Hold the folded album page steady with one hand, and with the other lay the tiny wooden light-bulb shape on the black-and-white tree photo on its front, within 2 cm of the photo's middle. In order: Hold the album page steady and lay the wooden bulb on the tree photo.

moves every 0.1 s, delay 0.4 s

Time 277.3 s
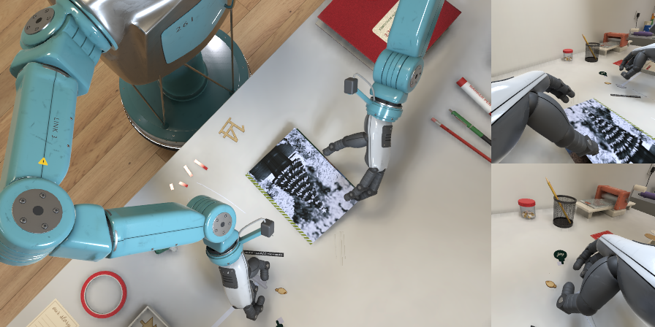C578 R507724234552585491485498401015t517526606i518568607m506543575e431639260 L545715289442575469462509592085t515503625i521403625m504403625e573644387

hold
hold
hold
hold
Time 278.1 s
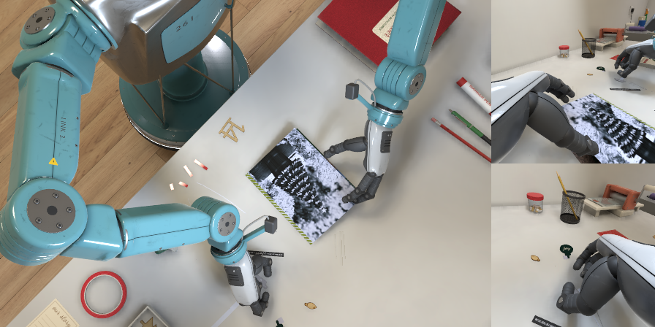C578 R509727235550587493489498401015t517526606i518568607m506543575e433639260 L545718289442576472466508594085t515503625i521403625m504403625e569641381

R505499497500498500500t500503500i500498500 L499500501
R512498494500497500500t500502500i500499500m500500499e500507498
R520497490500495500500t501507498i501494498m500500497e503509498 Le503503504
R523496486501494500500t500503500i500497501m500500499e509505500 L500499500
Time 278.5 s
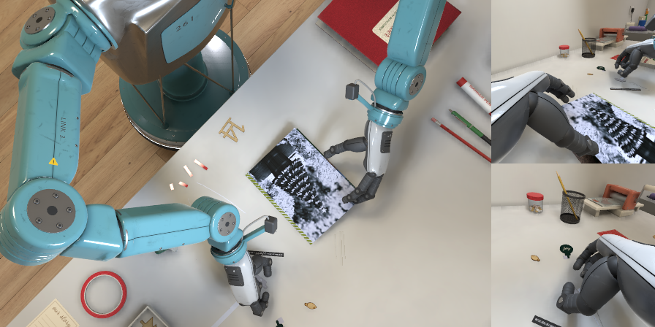C578 R509727235550587493489498401015t517526606i518568607m506543575e433639260 L545719289442576472466508594085t515503625i521403625m504403625e569641381

R524496487500494500500t500504499i500496499m500500499e514501502
R521500489500495500500t500498501i500501501m500500502
R516503492t500500499i500497499m500500501
R509505495500498500500t501505498i501493498m500500498 L499500500
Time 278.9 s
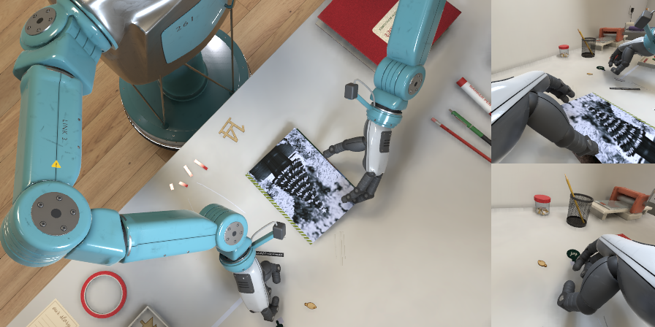C578 R515726232550587496494498400009t518530606i518564606m506543573e434642260 L545718289442576472466508594085t515503625i521403625m504403625e569642382

R504503498t500500501i500501501m500500501
Rm500500501
Ri499505502
hold
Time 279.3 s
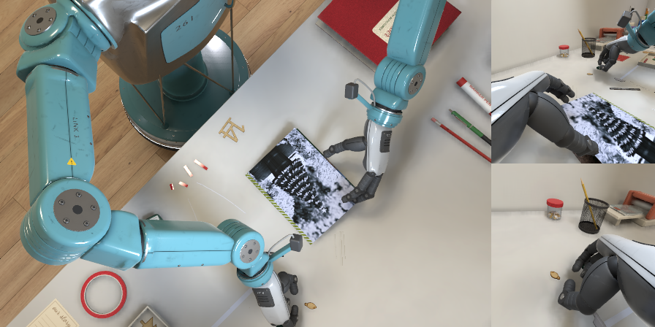C578 R523726228550587499501499400008t518530605i518563607m506543574e440642260 L545718289442576472466508594085t515503625i521403625m504403625e570642382

Rt500499500
hold
hold
L500499500
hold
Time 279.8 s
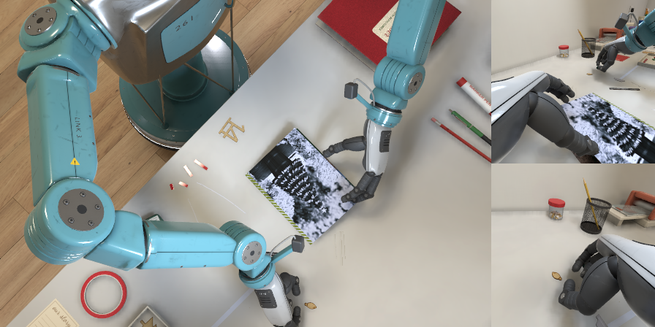C578 R523726228550587500501499400009t518530606i518564608m506543574e441643260 L545718289442576472466508594085t515503625i521403625m504403625e570642382

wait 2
R505502498 L500504500
R510504496e505510499 L500508501
R513507495e505516498 L501511501
R513509494e509514500 L500512501
R512510495e512510502 L501513501
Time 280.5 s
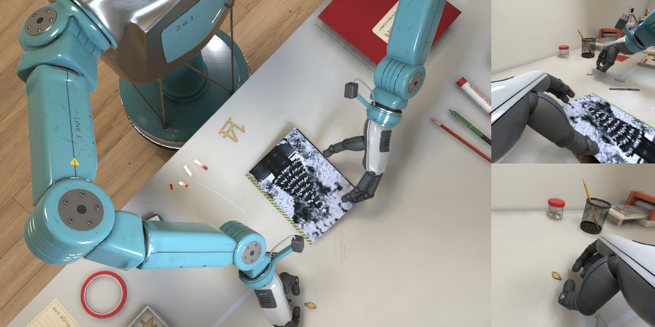C578 R523726228550587499501499400009t518530606i518564608m506543574e441643260 L545718289442576472466508594085t515503625i521403625m504403625e570642382

R510511496500500499500 L502514501500499500500
R507511497 L502513501
R504510498 L501512501
R502507499 L500510500
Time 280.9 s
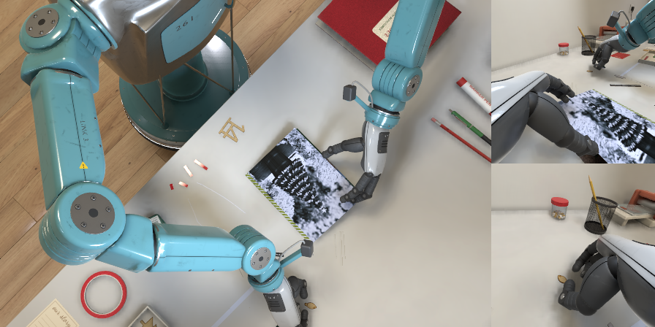C578 R528729226550587500501499400009t518530606i518564608m506543574e444648260 L545722289442576472466508594085t515503625i521403625m504403625e571646383

R501507500e500508499 L500508500
R500504500
hold
hold
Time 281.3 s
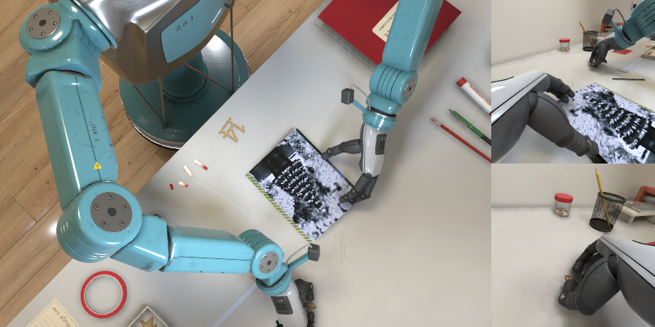C578 R531734224550586500501499400009t518530606i518564608m506543574e448652261 L546728290442576471465508593085t515503625i521403625m504403625e572652383

hold
R500502500 L500502500
R500503500 L500503500
R500504500 L500503500
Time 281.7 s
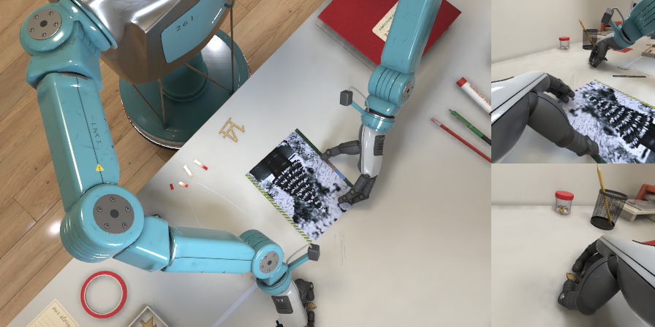C578 R531735224550586500501499400009t518530606i518564608m506543574e448654261 L546730290442576471465508593085t515503625i521403625m504403625e573654383

hold
hold
Rt500505500i501495500 Lt498501499
hold
hold
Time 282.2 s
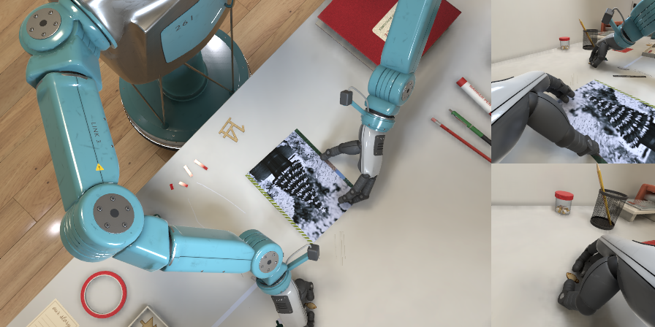C578 R531735224551586500501499400009t518530606i518564608m506543574e448654261 L546730290442576471465509593085t516503625i521403625m504403625e573654383

Ri500495500 Lt497500500m499499500
Ri500495500
Rt499501501
Rt499499499i500499499m500500499
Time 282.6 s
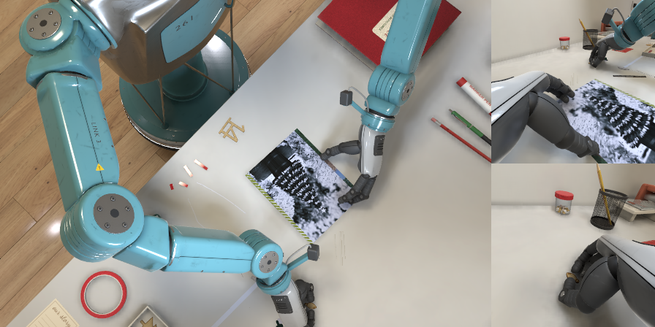C578 R531735224551586500501499400003t519534606i519560608m506543574e448654261 L546730290442576471465509593085t516503624i521403625m505403625e573654383

Rt499501498i500498498m500500497
R500501501
R500497501t500503499i501496499m500500497 Lt497501500
R500493500m500500497
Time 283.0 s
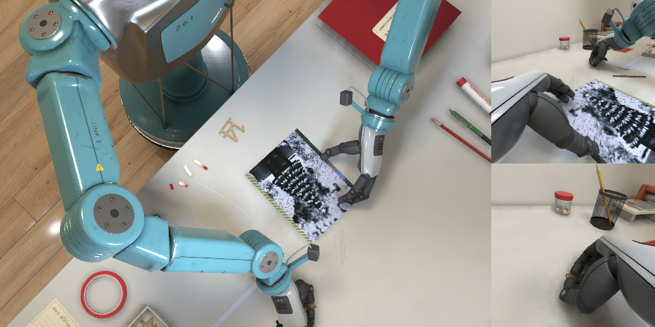C578 R531735224551586499501499400001t518534607i518558608m506543574e448654261 L546730290442576471465508593085t516503624i521403625m504403625e573654383

R500490500t500502500i500497500m500500497
R500488500i500498499m500500497 Lt496500500
R501485500m500501498 Lm499499501
R500488499
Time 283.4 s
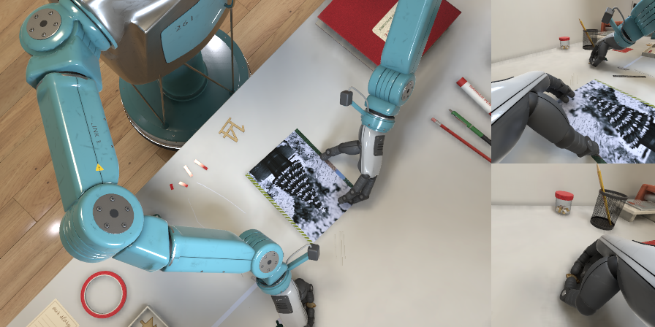C578 R531735224550586500501499400001t518534606i519558608m506543571e448654261 L546730290442576471465508593085t516503624i521403625m504403625e572654383

R500494499
R500499500
Lt497501499
Lm499499500
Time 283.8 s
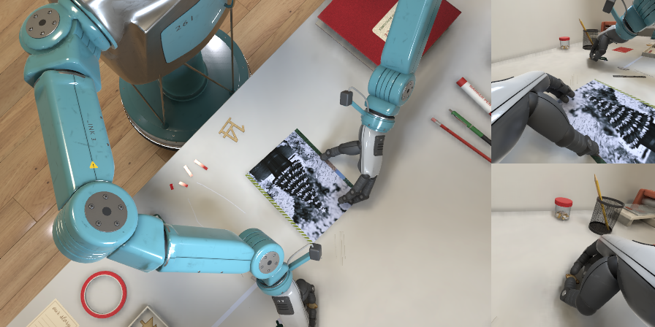C578 R532729224551586500501499400002t518534606i518557608m506544568e447650261 L546730290442576471465508593085t515503625i521403625m504403625e572654383

R500500501500499500500
R500497506500496500500
R500493514500493500500 Lm499499499
R499491523500489500500
R499492531500486500500
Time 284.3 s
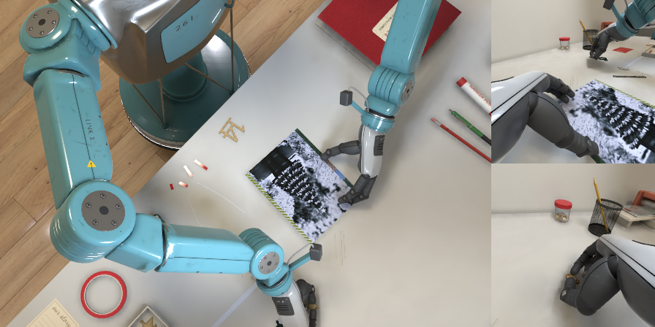C578 R531728224550586500501499400002t518534606i518557608m506544567e447649261 L546730290442576471465509593085t515503624i521403625m504403626e573654383

R499493536500483500500 Lm500499500
R499494540500482500500
R498496541500481500500
R499498542500481500500 Lt496500500
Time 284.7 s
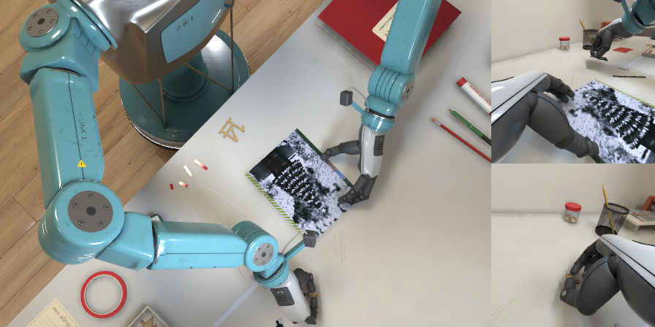C578 R531725232550586506514499401002t518534606i518557608m506544567e443646260 L546730290442576471465508593086t515503624i521403625m504403625e573654383

R499501541501481501500 Lm500500501
R499502542501481501500
R499503542500482500500e496506498
R499505541500482500500e493511496 Lm500501500
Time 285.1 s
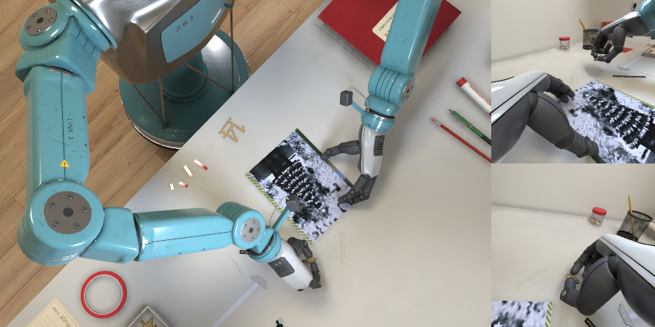C578 R531723249547586518539498408002t518534606i518557608m506544567e438643260 L546730290442576471465508593086t515503624i521403625m504402625e572654383

R499508539501482500500e498513497
R499510537501482500500
R499512531500485500500
R500513525500488500500e503514498
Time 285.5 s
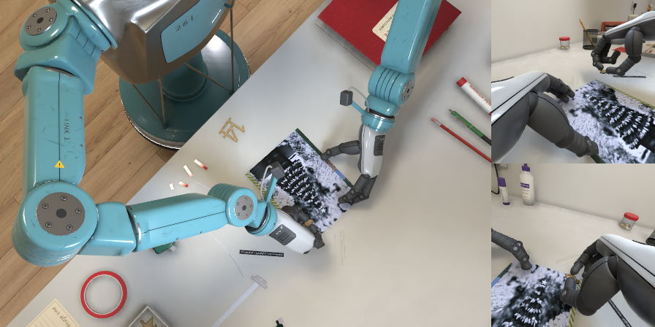C578 R530724268540587530562498422002t518534606i518557608m506544567e436643259 L546730290442576471465508593085t515503624i521403625m504403626e572654383

R500513517500491500500
R500512509501493500500 Lt497500500m499501500
R500511504
R500511501500499500500
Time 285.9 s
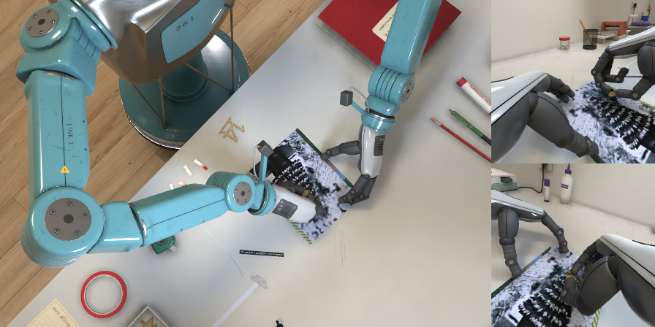C578 R529728282532587538579498439002t518534606i518557608m506544567e437648259 L546730290442576471465508593085t515503624i521403625m504403625e572654383

R500509499
R500506499 Lt497500499
hold
hold
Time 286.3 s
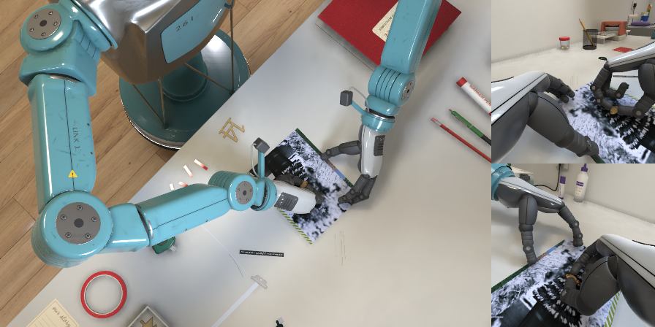C578 R529733287528587541584499446002t518534606i518557608m506544567e438653258 L546730290442576471465508593085t515503625i521403625m504403625e572654383

hold
Rt501502499
Rt501503499i500497499
Rt500502499i500499499 Lt497499500
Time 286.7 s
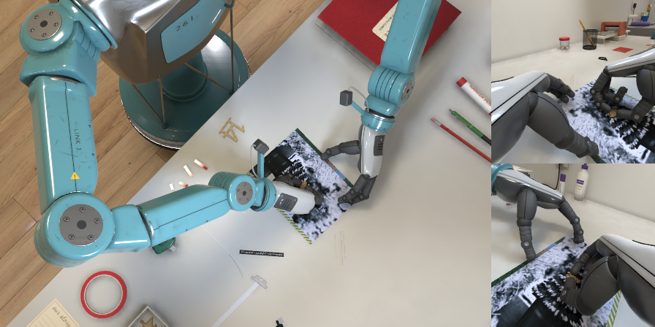C578 R529735286528587541584498446002t518534606i518557608m506544567e438655258 L546730290442576471465508593086t515504624i521403625m504403625e573654383

Rt499500500i500500501 Lm500501500
Rt500499500i500501500 Lt497499501
Rt500498500i500502500
Rt500497501i500503500
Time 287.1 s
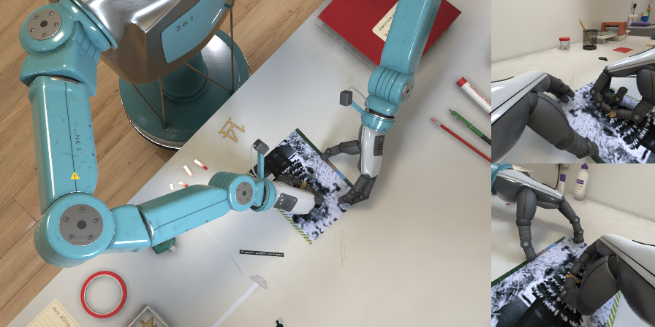C578 R529735286528587541584498445002t519534606i518557608m506544567e438655258 L546730290442576471465509593086t515504624i521403625m504403625e573654384

hold
Rt499497500i499502500
hold
R500499500t499494501i499505500m500500501
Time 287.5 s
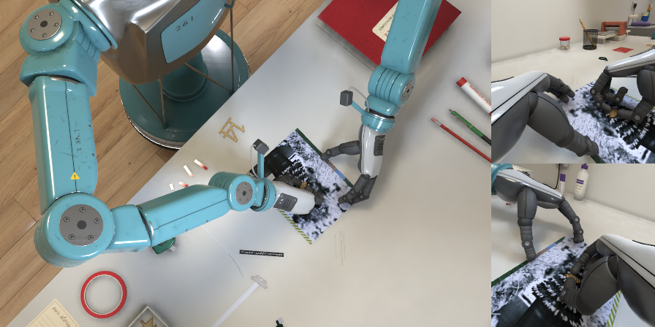C578 R529735286528587541584498445003t518533606i519558608m506544567e438655258 L546730290442576471465508593085t515503625i521403625m504403625e573654383

R500495500i499506500m500500502 Lt497500499
R500490499t499493501i499508500m500499505 L500501500
R499485499t499491500i499510500m500499505 L500497500
R495478496501500499500t498487503i498513501m500500504 L500492500t498500499
R489472493503500498500t498488506i498513505 L500489500
